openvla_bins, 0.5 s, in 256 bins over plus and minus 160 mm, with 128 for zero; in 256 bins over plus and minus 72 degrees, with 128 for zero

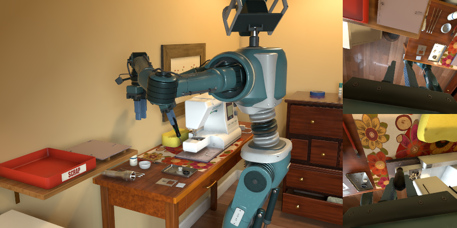R 11 41 1864, 34 92 21, 33 -33 89, 25. L -115 7 1325, 1 98 21, 51 -19 84, 23. Base. Camera 1382, -2 -98 -21

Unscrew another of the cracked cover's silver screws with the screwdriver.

129 128 129 164 224 150 1 128 128 128 128 128 128 54 128 128 128
